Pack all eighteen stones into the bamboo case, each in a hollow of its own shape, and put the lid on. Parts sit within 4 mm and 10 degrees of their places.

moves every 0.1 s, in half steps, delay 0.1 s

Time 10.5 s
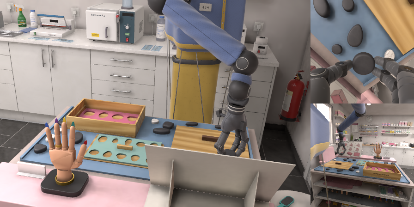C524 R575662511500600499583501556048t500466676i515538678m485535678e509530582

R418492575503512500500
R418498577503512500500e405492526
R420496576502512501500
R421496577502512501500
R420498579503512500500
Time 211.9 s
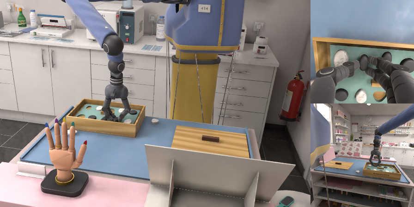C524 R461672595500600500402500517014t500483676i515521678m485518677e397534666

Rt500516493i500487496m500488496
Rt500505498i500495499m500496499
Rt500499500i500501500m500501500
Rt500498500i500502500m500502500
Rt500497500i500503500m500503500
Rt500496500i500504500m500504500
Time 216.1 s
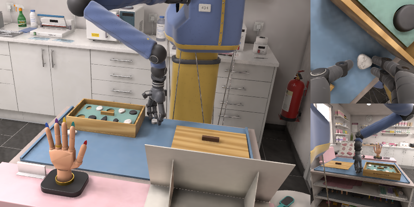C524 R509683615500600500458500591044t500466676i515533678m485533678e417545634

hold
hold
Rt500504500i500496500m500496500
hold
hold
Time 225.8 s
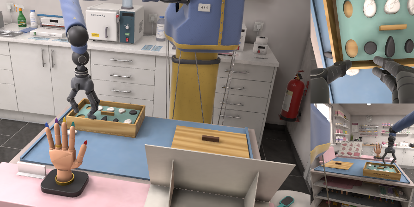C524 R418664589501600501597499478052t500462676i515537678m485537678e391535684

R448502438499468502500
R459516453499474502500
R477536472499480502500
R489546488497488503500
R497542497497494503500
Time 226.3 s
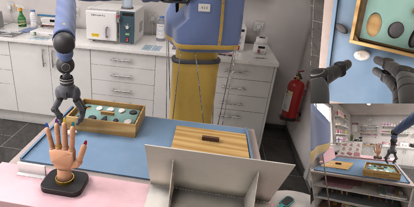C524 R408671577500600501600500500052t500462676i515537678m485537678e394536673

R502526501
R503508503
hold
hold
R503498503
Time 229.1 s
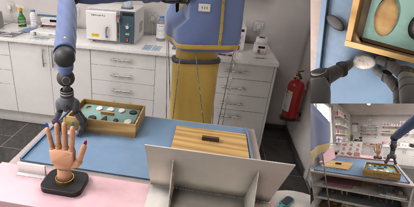C524 R407684578500600500600500501051t500467676i515542678m485539678e396539670

hold
R500492503t500507498i500493499m500493499
R500478503t500506499
R503454503t500506499i500492499e496488507
R503426503i500491499m500498500e494480516
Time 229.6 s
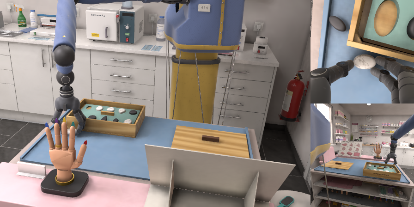C524 R407680578500600500600500501045t500469676i515541678m485532677e395538672

R502414504500496500500t500506499e491480519
R505422507500488500500
R505446512500480500500
R508470518503470500500
R509488524503464500500
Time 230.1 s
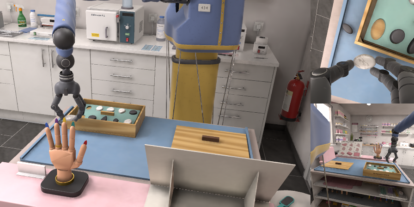C524 R408664580500600499599500512044t500469676i515541678m485531677e393534678

R510494525500462500500
R510496528500462500500t500507498i500490499m500498500
R510494528500462500500
R510496528500462500500
R510496528500462500500
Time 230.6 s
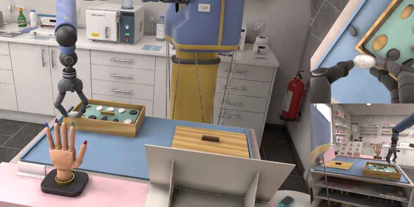C524 R410664586500600500589500546044t500469676i515541678m485530677e391535684

R512496526500462500500
R510496525500462500500
R509496526500462500500
R509496526500462500500
R512496526500462500500
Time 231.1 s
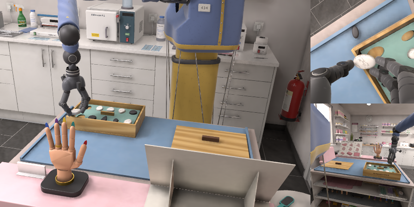C524 R412664594500600500564500577044t500469676i515541678m485530677e389536691

R512496526500462500500
R510496525500462500500
R510496525500462500500
R509496526500464500500
R510496528500468500500
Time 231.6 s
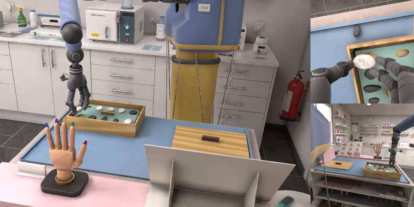C524 R414663599500600500536500593044t500469676i515541678m485530677e388536695

R510496528500474500500
R510496528500482500500
R510496522501490498500
hold
R503496503
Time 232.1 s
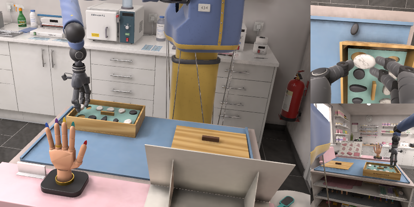C524 R416663605501600500518500598044t500469676i515541678m485530677e387537701

hold
hold
R507506504500502503500
R512516505500504503500
R511528502
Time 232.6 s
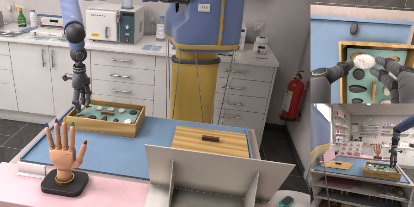C524 R417665606500600500519500598044t500469676i515541678m485530677e387537700

R506534502500502500500
R502530504
R502516501
R503506503
R503498503
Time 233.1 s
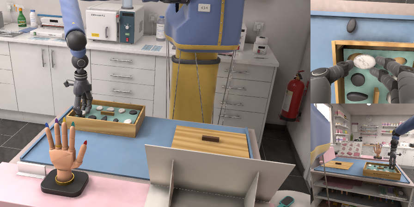C524 R418672605500600501521499598044t500469676i515541678m485530677e388537697

hold
hold
Rt500505499i500492499
Rt500502500i500497500m500499500
Rt500499500i500501500m500501500
Rt500498500i500502500m500503500
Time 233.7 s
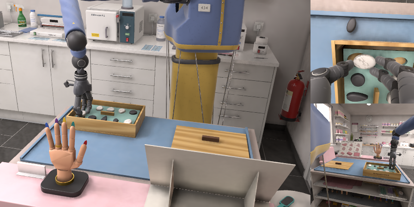C524 R418672606500600500521500598045t500468677i515541678m485529677e388537697

Rt500497500i500504500m500504500
Rt500497500m500504500
Rt500495500i500501500m500505500
Ri500498500
R503496503497500500500t500497500i500495500m500504501
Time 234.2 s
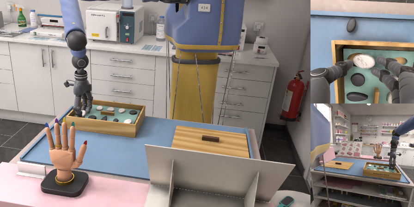C524 R418672606500600500521500598054t500463677i515545678m485535677e388537697

R500492506485500502500t500498500i500494500
R499486510471500506500i500495500
R497482513464500508500i500495500
R497482513465500506500i500497500e496516608
R498488509478500504500i500499500e499518571
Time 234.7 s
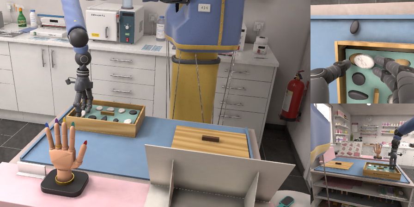C524 R417670607495598481520520596054t500461677i515538678m485538678e386539717

hold
hold
hold
hold
hold
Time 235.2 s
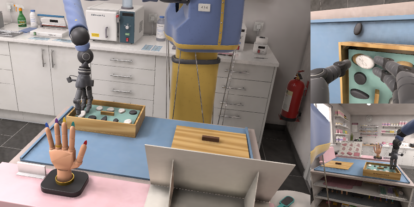C524 R417670606494596474520527594054t500461677i515537678m485538678e386540721

R500494506
R500494506
hold
hold
hold
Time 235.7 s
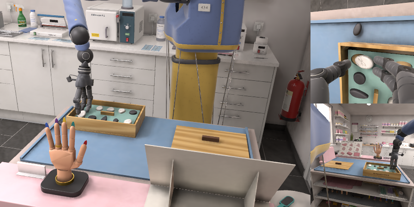C524 R417669607494596474520527594054t500461677i515537678m485538678e386540721

R501496498t500505500i500494500m500495500
R501498496
R501498493t500505500m500495500
R501498493t500501500i500498500m500499500
R499496492t500504499i500496499m500496499
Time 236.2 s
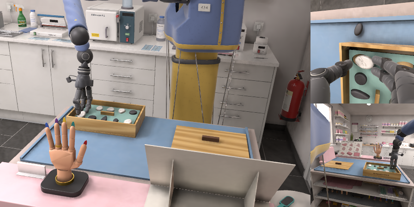C524 R416669606494596474520527594044t500466677i515532678m485533678e386540720

R499498492t500502500i500499500m500498500
R501498493t500503499i500497499
R501498493t500505499i500496499m500496499
Rt500500501i500501500m500499500
Rt500499501
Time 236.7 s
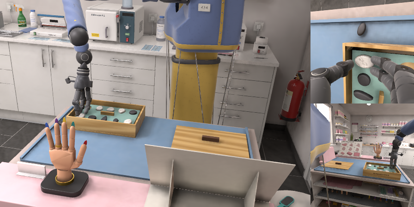C524 R416670603494596474520527594038t500470676i515529677m485531678e386539717

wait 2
Rt500499500
R502494501
R502486501
R497476503500502500500
R485468502504504498500
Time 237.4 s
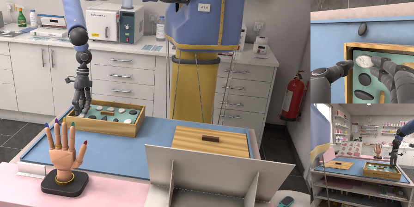C524 R416669603494596474520527594040t500468677i515531678m485530678e386539717

R467470501510506498500
R447480496517512496500m500501500
R434490493522518496500
R430496495525520493500
R432500496524518491500
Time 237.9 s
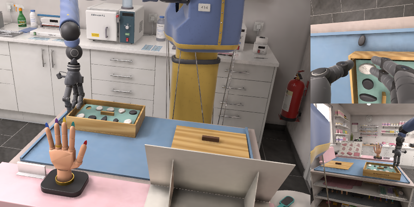C524 R403664602496599488531513594041t500468677i515531678m485531678e386538710

R440508498518516495500
R455516500513516498500
R473530500506514500500
R487544502502512501500
R496542502500508503500
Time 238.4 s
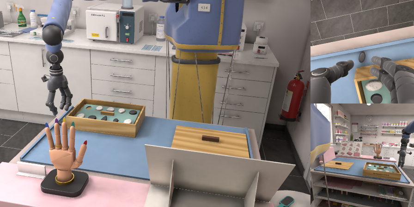C524 R390670602501600500545500590041t500468677i515531678m485531678e387537699

R502530501499504502500
R502514501
hold
hold
hold
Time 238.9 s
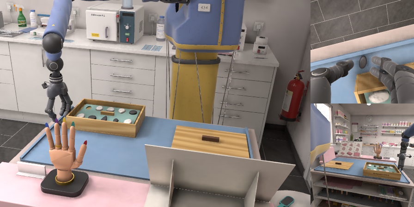C524 R389676602500600500547500588041t500468677i515531678m485531678e388537698

hold
hold
R503496500
R503498500
hold
hold
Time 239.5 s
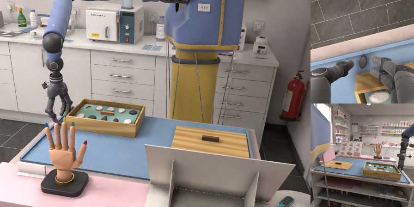C524 R389676602500600500547500588041t500468677i515531678m485531678e388537697

hold
R507504498t500501500
R511512496t500504499i500497499m500497499
R511524496t500503500i500497500m500497500
R507530498i500499500m500499500
R504526501t500504499i500497500m500497500
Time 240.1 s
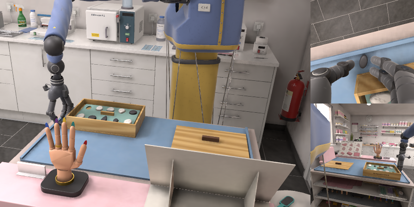C524 R391680601500600500547500588036t500471676i515529678m485529678e389538693

R503518503t500501500i500500501m500500501
Rt500503499i500498500m500498500
R504500501t500505499i500496499m500496499
Rt500507498i500494498m500495498
Rm500495499
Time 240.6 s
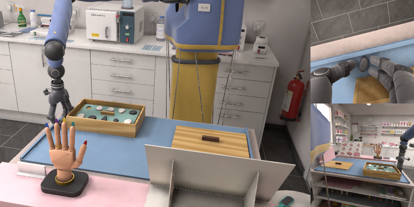C524 R391684601500600500547500588031t500474676i515528678m485527678e389538692

Rt500500501i500498501m500498501
Rt500500502i500499501m500499501
R503496503t500500502i500498501m500498501
Rt500502501i500497501m500497501
R503498500500500500500t500503501m500496501
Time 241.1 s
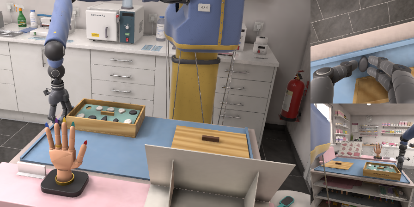C524 R391684601500600500547500588023t500478676i515523677m485523677e389538692

Rt500504500i500496500m500496500
Rt500505500i500495500m500494500
R503500503t500501500i500500499m500494500
Rm500498500
Rt500509496i500493497m500493497
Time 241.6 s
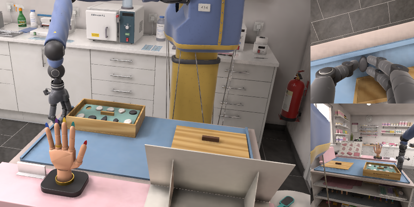C524 R391684600500600500546500589018t500480677i515521678m485521679e389538692

Rt500518492i500486496m500488495
Rt500524489i500481494m500482493
R503496503i500483494
R502486504
R502470504
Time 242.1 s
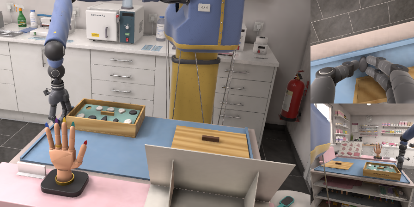C524 R391684600500600500546500589015t500482676i515519677m485519678e389538693

R503442503
R505422504
R511418512502506501500
R520428520502512501500
R526450525500522500500
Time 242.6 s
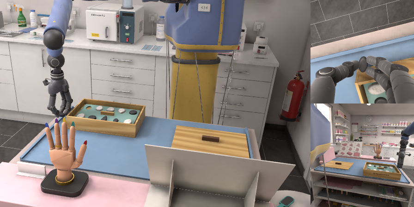C524 R392668602500600500549500587015t500482676i515519677m485519678e387537702

R530472529501532498500
R530484529501536498500
R532490531500536500500
R530492532500536500500e500506521
R530492532501538498500e500508518
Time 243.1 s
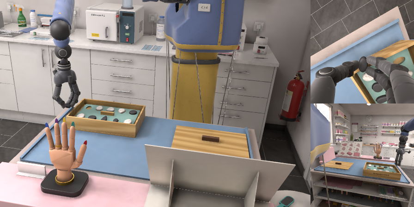C524 R399662608500600500570501571015t500482676i515519677m485519678e386537709

R530494532501538498500e500506521
R532496531500536500500e500506518
R532498531500536500500
R530498532501538498500
R530498532501538498500
